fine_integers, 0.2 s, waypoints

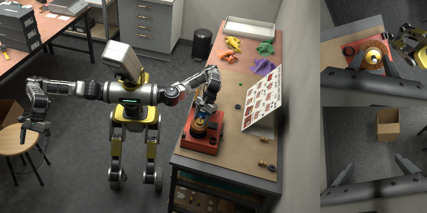R 441 -399 222, 55 -15 -82, -26 -97 0, 110. L 179 383 195, 22 -21 -95, -69 -72 0, 52. Base. Camera 1230 200 1232, -74 -2 -67, -6 100 3
44121,-39872,22186,29005,-3760,9124,11000,17876,38294,19531,27758,-11171,4391,5228,0,0,0

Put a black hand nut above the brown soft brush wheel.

44193,-39878,22184,29000,-3766,9094,11000,17876,38294,21531,27718,-11253,4385,5228,-9,-3,0
